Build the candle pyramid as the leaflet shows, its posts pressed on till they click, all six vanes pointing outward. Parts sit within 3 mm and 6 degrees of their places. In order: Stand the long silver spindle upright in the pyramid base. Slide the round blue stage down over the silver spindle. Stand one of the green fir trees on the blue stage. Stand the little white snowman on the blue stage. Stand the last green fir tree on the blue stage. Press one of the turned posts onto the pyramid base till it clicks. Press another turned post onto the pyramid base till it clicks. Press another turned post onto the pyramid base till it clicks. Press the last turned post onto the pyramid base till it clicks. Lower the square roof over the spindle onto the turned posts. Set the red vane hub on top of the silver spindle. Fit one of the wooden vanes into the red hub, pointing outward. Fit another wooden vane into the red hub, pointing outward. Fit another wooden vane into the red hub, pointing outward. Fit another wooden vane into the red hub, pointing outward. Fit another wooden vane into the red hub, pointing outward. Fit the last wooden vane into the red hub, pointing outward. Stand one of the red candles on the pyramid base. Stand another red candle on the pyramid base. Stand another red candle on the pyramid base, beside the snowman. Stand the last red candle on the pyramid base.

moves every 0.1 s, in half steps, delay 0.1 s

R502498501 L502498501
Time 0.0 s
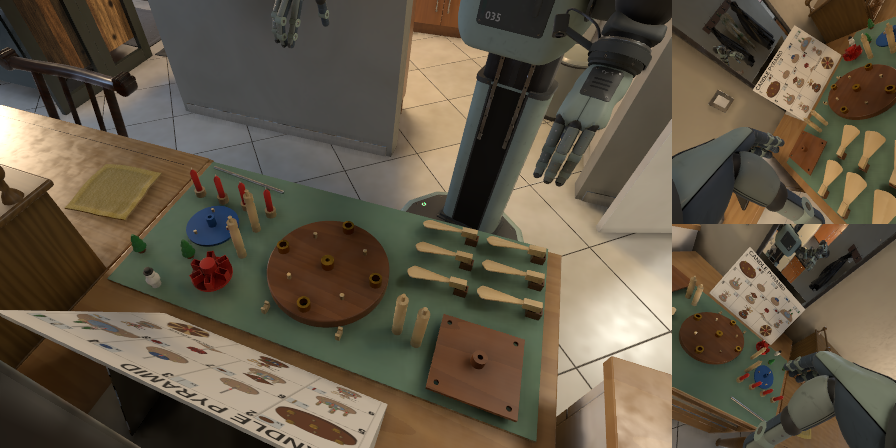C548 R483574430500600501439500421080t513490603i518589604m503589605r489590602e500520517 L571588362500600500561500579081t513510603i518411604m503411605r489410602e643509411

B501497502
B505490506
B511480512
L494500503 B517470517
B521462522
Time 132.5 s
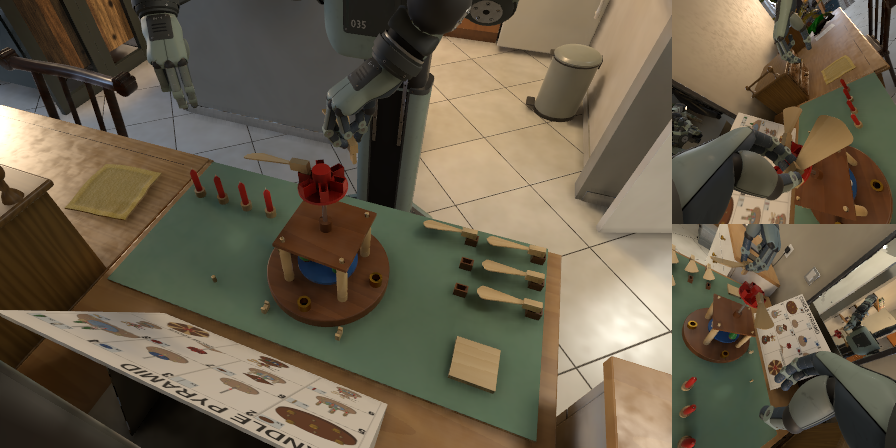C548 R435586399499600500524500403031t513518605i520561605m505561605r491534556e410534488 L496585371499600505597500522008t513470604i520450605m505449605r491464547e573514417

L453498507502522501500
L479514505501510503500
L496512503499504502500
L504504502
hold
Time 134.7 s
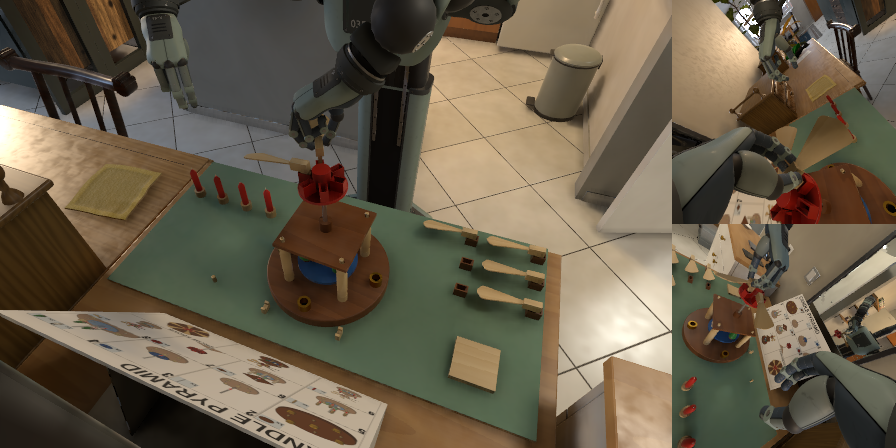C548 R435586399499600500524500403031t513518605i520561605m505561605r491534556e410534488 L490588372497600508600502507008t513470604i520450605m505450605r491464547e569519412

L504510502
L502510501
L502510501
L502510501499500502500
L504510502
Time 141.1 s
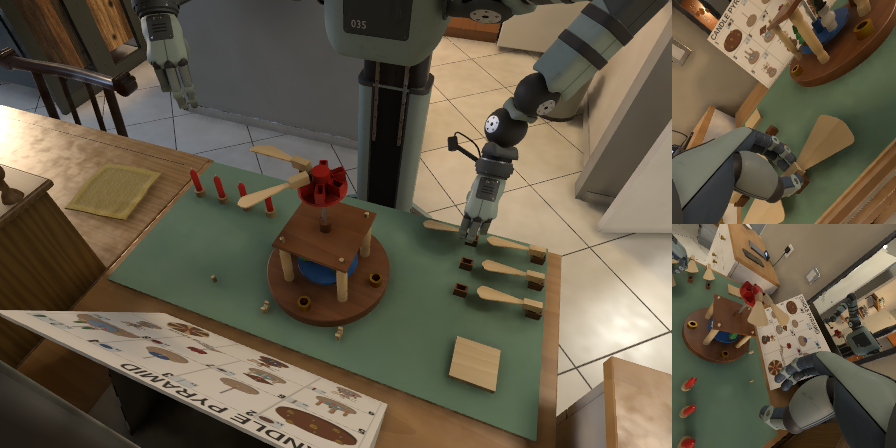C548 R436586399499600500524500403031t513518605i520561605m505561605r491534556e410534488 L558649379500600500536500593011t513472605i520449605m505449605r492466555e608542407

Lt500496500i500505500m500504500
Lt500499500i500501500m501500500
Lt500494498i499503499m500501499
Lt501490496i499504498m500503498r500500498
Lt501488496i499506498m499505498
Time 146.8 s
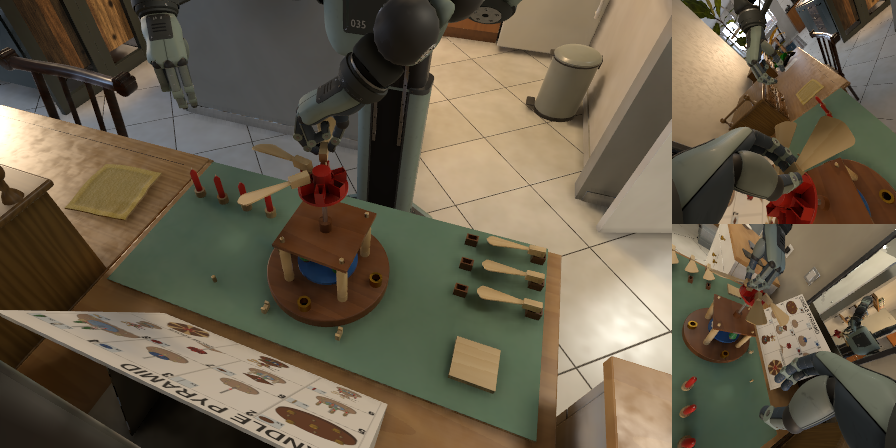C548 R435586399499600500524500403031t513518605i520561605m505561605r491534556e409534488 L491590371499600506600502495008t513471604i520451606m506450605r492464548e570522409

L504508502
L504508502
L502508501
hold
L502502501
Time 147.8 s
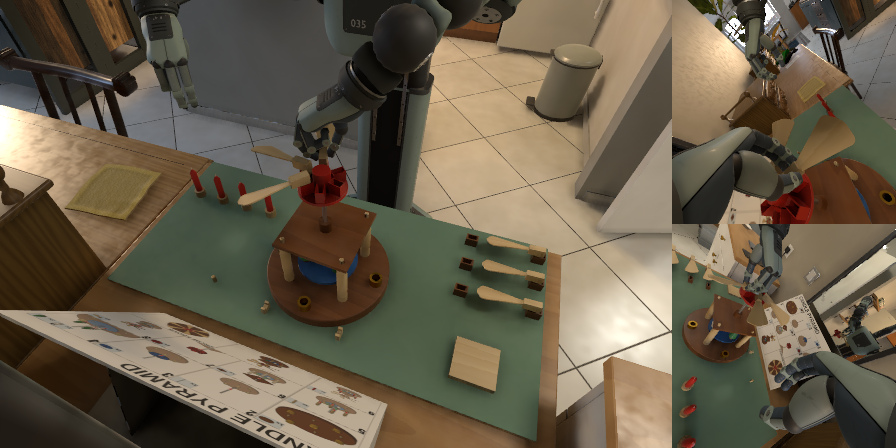C548 R435586399499600500524500403031t513518605i520561605m505561605r491534556e410534488 L490593371498600506600502503008t514471604i520450606m506450605r492464548e570522409

L489500499500456500500t499501500
L488500498500452500500i499499500m500499500e494490511
L486498497500450500500t500501500i500499500m500499500
L486498497500448500500t500503500i500497500m500497500
L488498496498448499500t500504500i500496500m500497500
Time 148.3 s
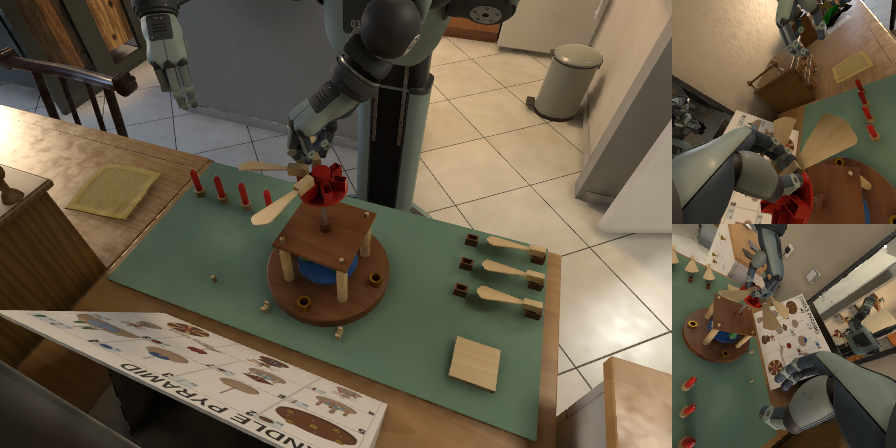C548 R435586399499600500524500403031t513518605i520561605m505561605r491534556e410534488 L486593370496600506588501547013t513473605i520448606m506448605r492464548e567518413

L489498494497450501500r500501502
L490498493499450502500r500501503
L491498491500450500500r500501505
L492498489500450500500
L493498492500454500500r500500503
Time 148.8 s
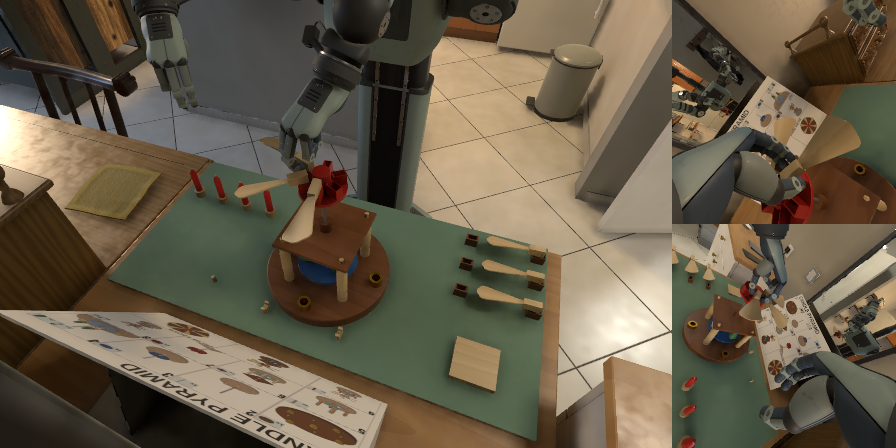C548 R435586399499600500524500403031t513518605i520561605m505561605r491534556e410534488 L483593367494600503557501582019t513476605i519445606m506445605r492466552e557515418

L495498493500462500500r500500502
L499498493500472500500
L502494496500482500500
L504474500
L513456500r500500501
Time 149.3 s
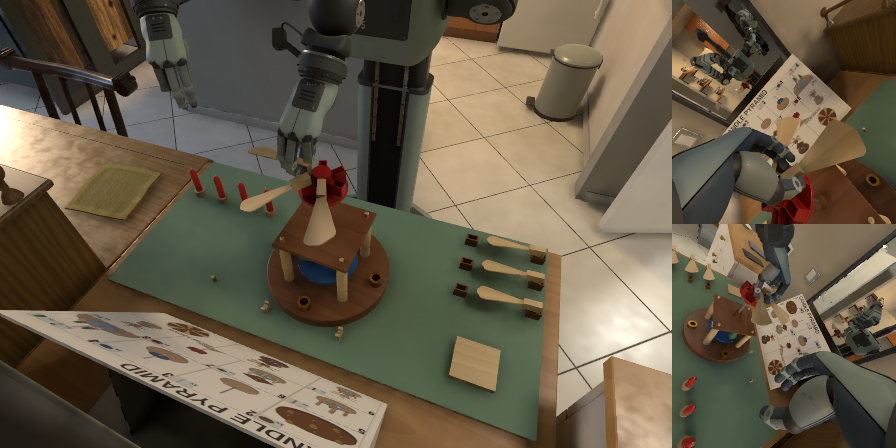C548 R435586399499600500524500403031t513518605i520561605m505561605r491534556e410534488 L482590365494600501536501593019t513476605i519445606m506445605r492466554e551514421

L552468501498500499500
L593494500t500501500m499499501
L615514498
L622526497501500498500i500499500m500499500
L622530497e593504491
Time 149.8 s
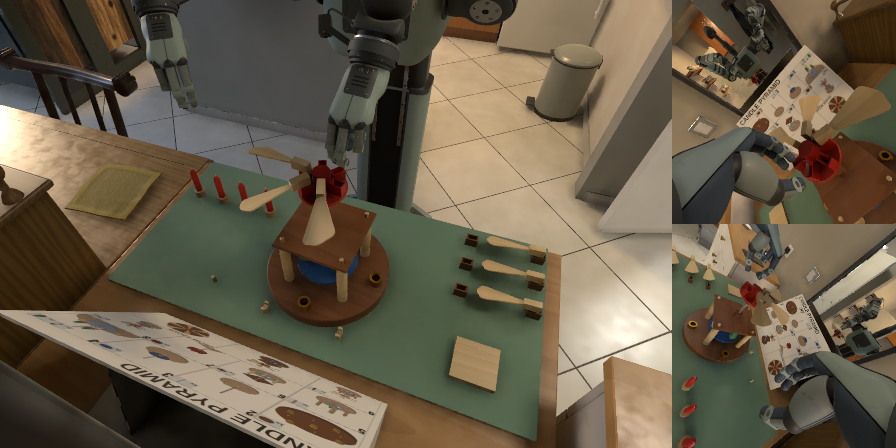C548 R436586399499600500524500403031t513518605i520561605m505561605r491534556e410534488 L505590364494600501536502593020t513477605i519445606m505444606r492466555e570510422

L619530498499500497500e597510493
L616538495
L611546487500502496500
L601558477
L594570469
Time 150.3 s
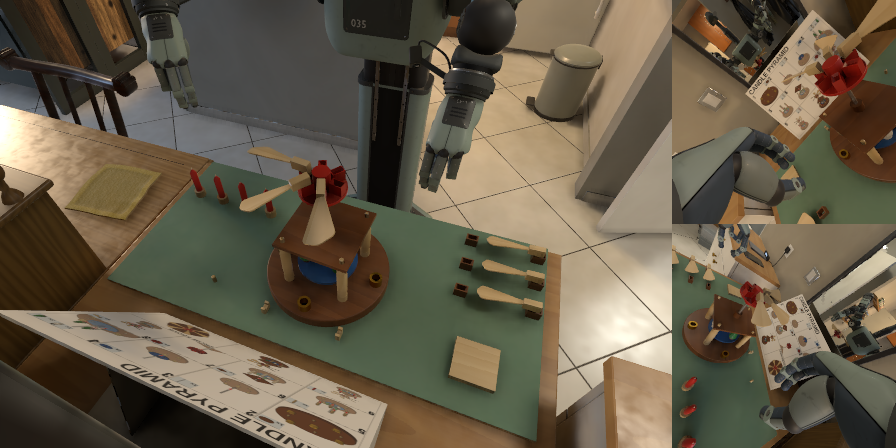C548 R436586399499600500524500403031t513518605i520561605m505561605r491534556e409533488 L536601361497600500537501593021t513477605i519444606m506444605r492466555e594516420

L587578461501500498500
L583580456t500501500m500499500
L577580458499500497500
L577580458
L579580459
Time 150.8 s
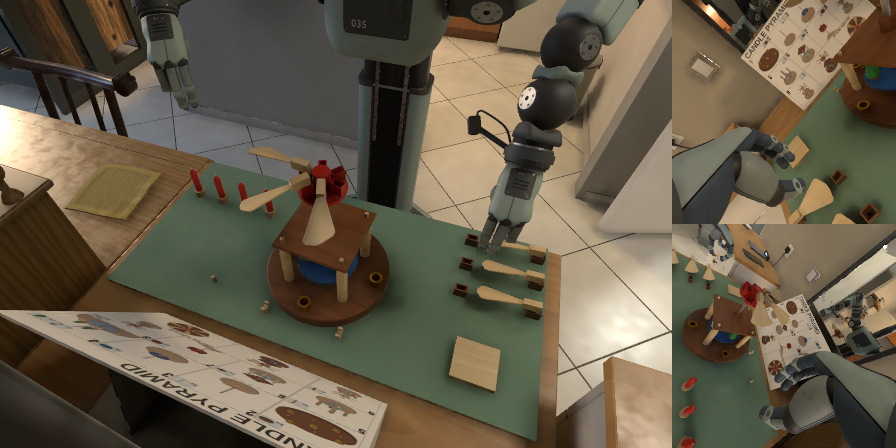C548 R436586399499600500524500403031t513518605i520561605m505561605r491534556e409533488 L558624349498600501537500593022t512478605i519444606m506443605r492466555e606531412

L579580459498500499500
L570572463e518562475
L561564467499500497500e511556479
L539548478
L518534492
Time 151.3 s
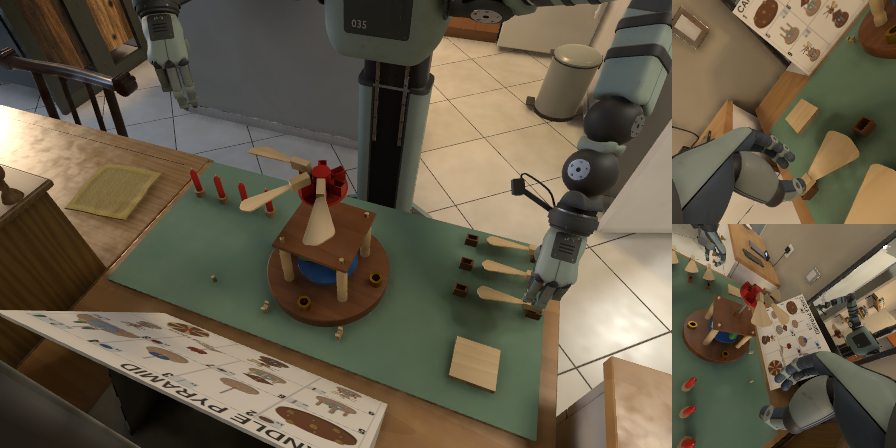C548 R436586399499600500524500403031t513518605i520561605m505561605r491534556e410534488 L576643338500600500537500593022t512478605i519444606m506443605r492466555e610545407

L504516500
hold
hold
hold
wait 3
L496496503
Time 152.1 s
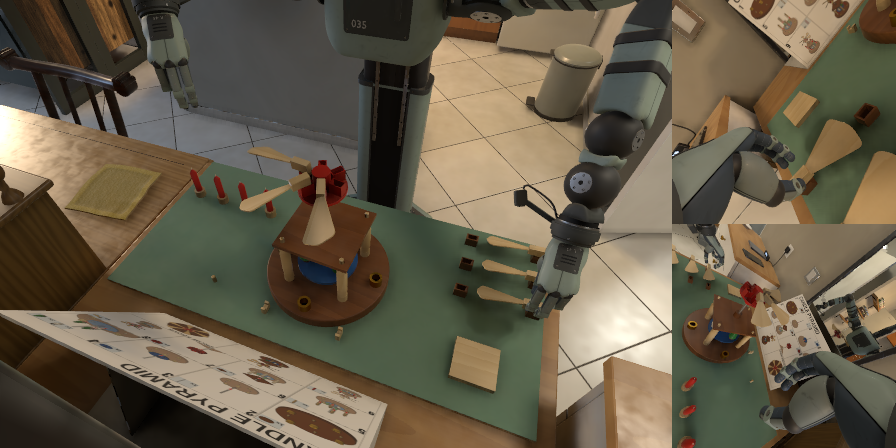C548 R436586399499600500524500403031t513518605i520561605m505561605r491534556e410534488 L576645338500600500537500593022t512478605i519444606m506443605r492466555e610547406

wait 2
L501498503
hold
L501504503
L500512504
L502518505t500496500i500504500m500503500
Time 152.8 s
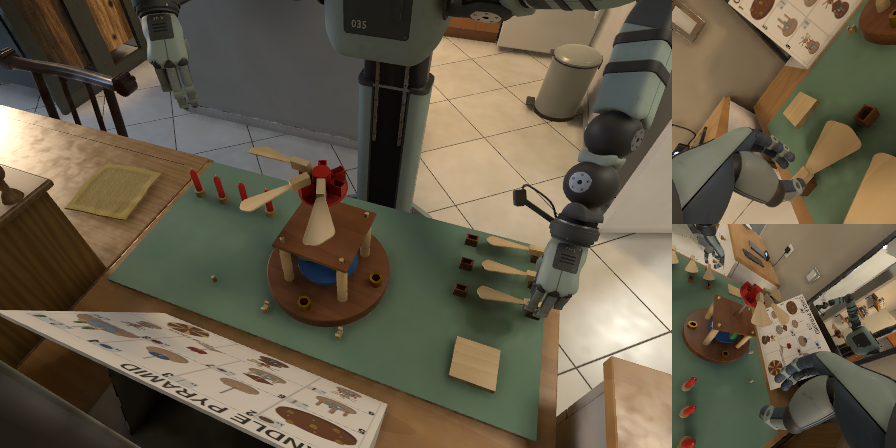C548 R436586399499600500524500403031t513518605i520561605m505561605r491534556e410534488 L576646338500600500537500593022t512478605i519444606m506443605r492466555e610548405

L502518505498498499500t500494500i500506500m500505500
L501510503
Lt500495500i500506500m500505500
Lt500495500i500506500m500505500
Lt500500499i500503500m500505500
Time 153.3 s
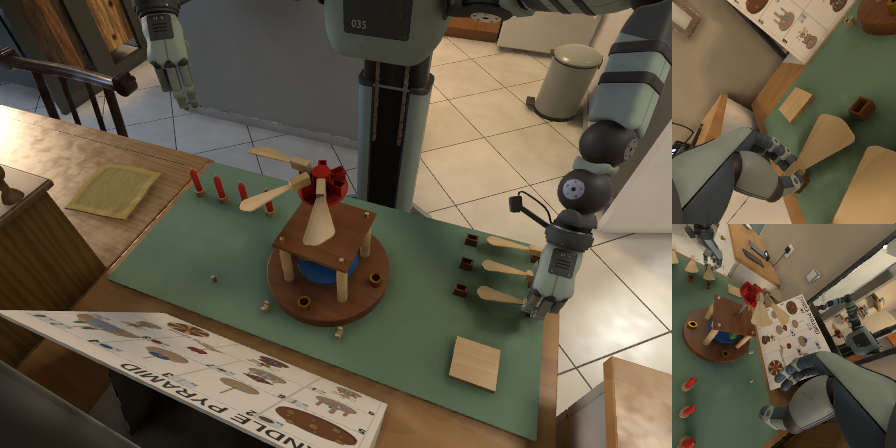C548 R436586399499600500524500403031t513518605i520561605m505561605r491534556e410534488 L576649339500600499536501593011t513473605i520450606m506449605r492466555e610549405

Lt500500499i500501499m500505500
Lt501493498i500505498m499501499
Lt501488497i499506498m499502498r500500499
Lt502484496i499507498m499503498r500500498
Lm500505498
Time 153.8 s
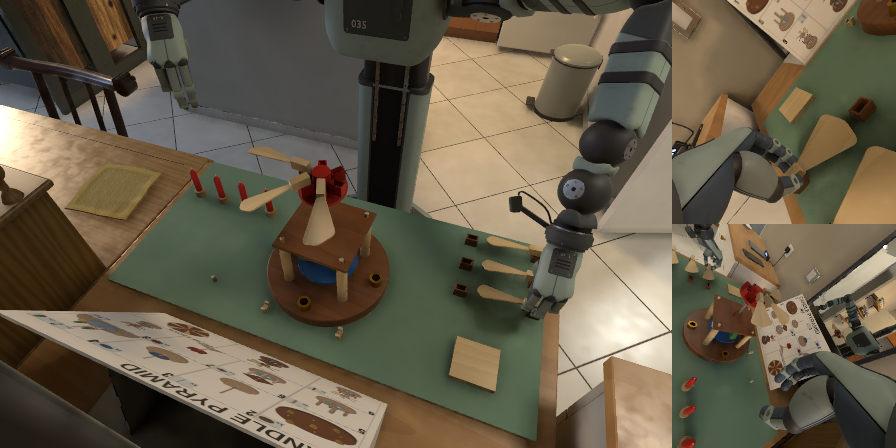C548 R436586399499600500524500403031t513518605i520561605m505561605r491534556e410534488 L576649339500600499536501593008t512472604i520452606m505451605r492466554e610549405

L501484503t501487496i498508497r500500498
L499462502m500506497r500500498
L493436505500502500500r500500498
L484416509500506500500
L464410517502514501500r500500498
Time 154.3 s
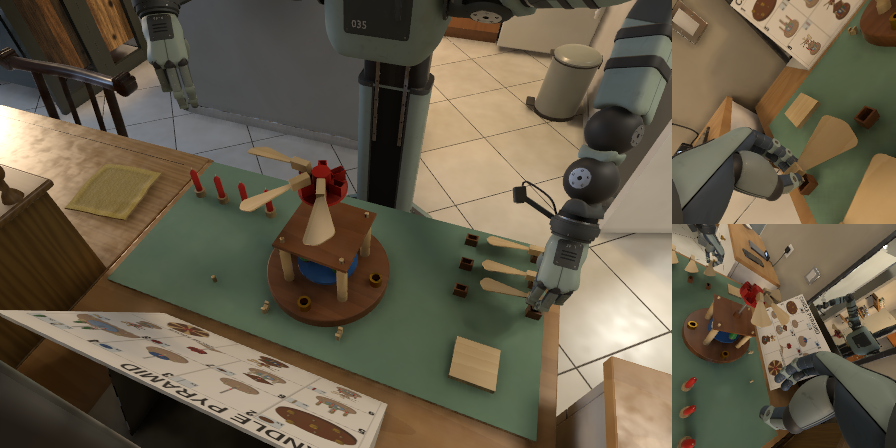C548 R436586399499600500524500403031t513518605i520561605m505561605r491534556e410534488 L575639339500600499538501593007t512471605i520452606m506451605r492466551e611541409

L437412525502524501500
L422416531502530501500
L417414532502532501500t502487496r500499498e477456517
L417414532503532499500e474458515
L417416532503532499500
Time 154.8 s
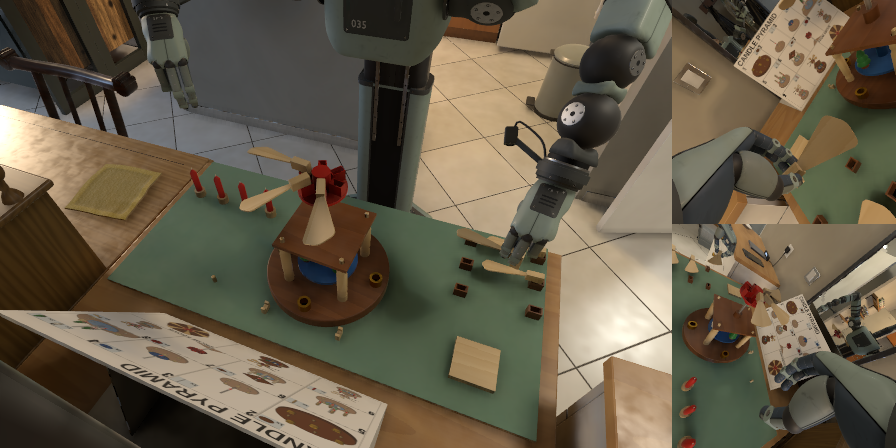C548 R436586399499600500524500403031t513518605i520561605m505561605r491534556e410534488 L557615346499600501559500581007t512471605i520452606m506451605r492465549e606528415

L417416532502532501500r500499498
L414418533502532501500
L410426533502532501500
L406438536502534501500
L399450539502536501500
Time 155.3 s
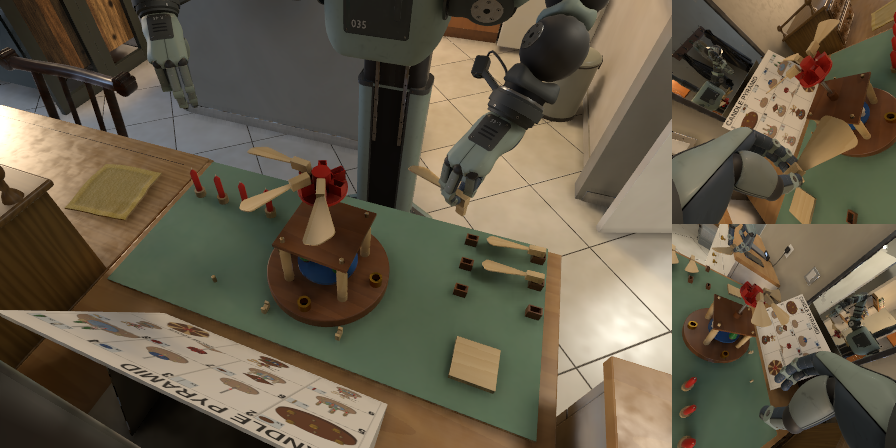C548 R436586399499600500524500403031t513518605i520561605m505561605r491534556e410534488 L533594355500600502581499559007t512471605i520452606m506451605r492464547e595518418

L392460540502538501500
L391470541502538501500
L389474542502538501500
L394474541501536503500
L405476537501534503500
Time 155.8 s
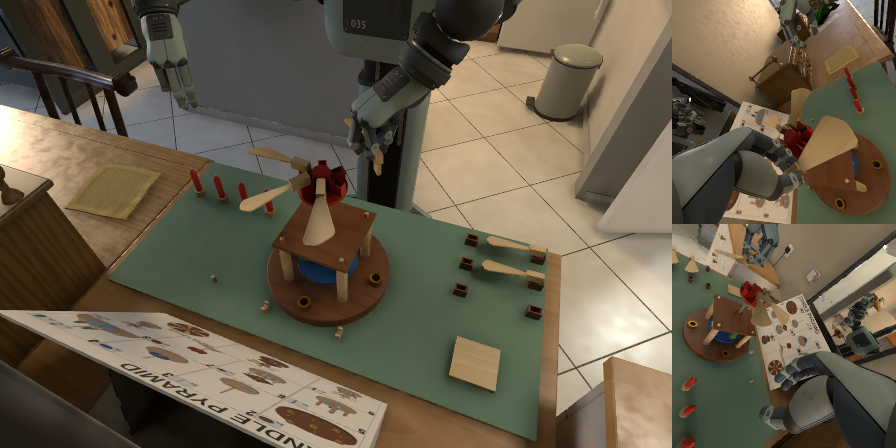C548 R435586399499600500524500403031t513518605i520561605m505561605r491534556e410534488 L503585366501600504597498526007t512471605i520452606m506451605r492464546e577516415

L430490528502524501500
L464510517502514501500
L487516507
L501510503
hold
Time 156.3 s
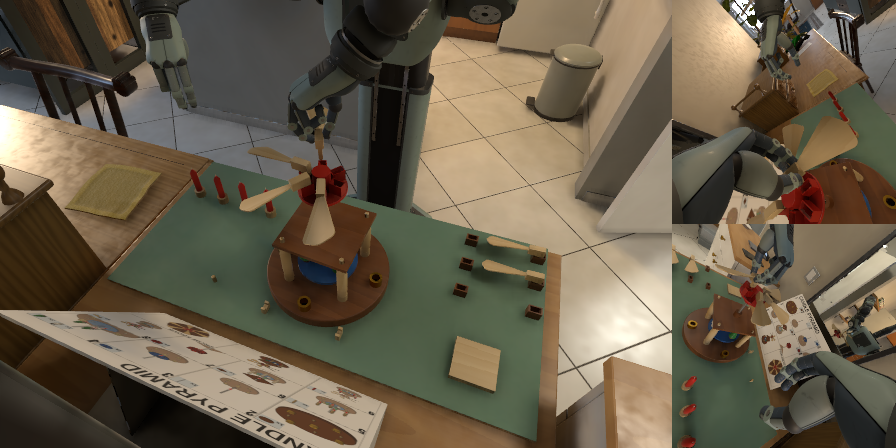C548 R435586399499600500524500403031t513518605i520561605m505561605r491534556e410534488 L489585371501600505599498510007t512471605i520452606m506451605r492464546e569518412

hold
L502498501
L502498501500502500500
L504500500499504502500
L507502499501506503500
